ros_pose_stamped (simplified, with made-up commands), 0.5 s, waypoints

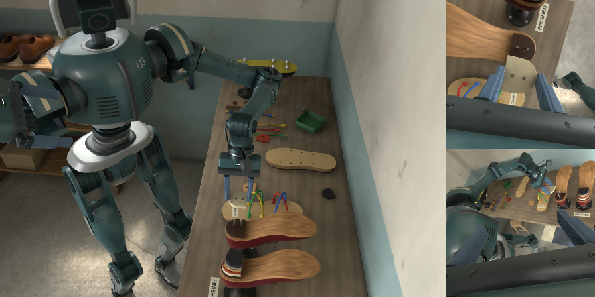R 306 -251 1344, 13 86 -50, 89 -32 -33, 110. L 479 91 995, 20 -24 -95, -77 -64 0, 49. Base. Camera 987 -456 1809, -55 53 -65, 69 72 0
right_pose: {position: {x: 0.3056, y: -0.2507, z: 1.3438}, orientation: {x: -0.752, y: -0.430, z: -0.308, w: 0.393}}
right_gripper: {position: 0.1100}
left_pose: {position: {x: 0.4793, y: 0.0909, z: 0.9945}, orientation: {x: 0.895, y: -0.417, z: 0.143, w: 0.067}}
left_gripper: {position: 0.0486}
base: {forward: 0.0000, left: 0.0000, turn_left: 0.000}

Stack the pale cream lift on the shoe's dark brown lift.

right_pose: {position: {x: 0.3057, y: -0.2508, z: 1.3438}, orientation: {x: -0.752, y: -0.430, z: -0.308, w: 0.393}}
left_pose: {position: {x: 0.5044, y: 0.0607, z: 0.9852}, orientation: {x: 0.894, y: -0.419, z: 0.142, w: 0.067}}
left_gripper: {position: 0.0387}
